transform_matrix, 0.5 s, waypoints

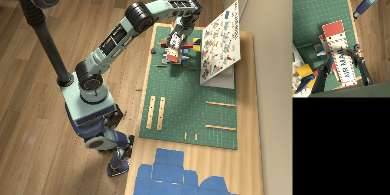R 547 101 997, -20 15 -97, -79 56 25, 59. Base. Camera -35 -756 2176, 21 45 -87, 90 -44 -1
matrix: -0.583 -0.787 -0.201 0.547 -0.813 0.564 0.148 0.101 -0.003 0.250 -0.968 0.997; gripper: 0.059
base: 0.000 0.000 0.000

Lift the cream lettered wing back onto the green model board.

matrix: -0.583 -0.792 -0.182 0.519 -0.813 0.566 0.139 0.044 -0.007 0.229 -0.973 1.024; gripper: 0.053
